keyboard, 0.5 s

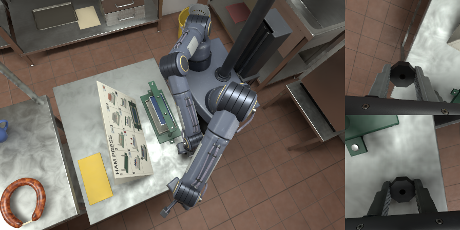R 176 1086 231, 0 100 0, 97 0 23, 34. L 112 920 19, 0 100 0, -63 0 77, 35. Base. Camera 1102, 9 93 36, 100 -10 0

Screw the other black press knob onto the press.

R> a1 r57 w31 q16 x7 L> x6
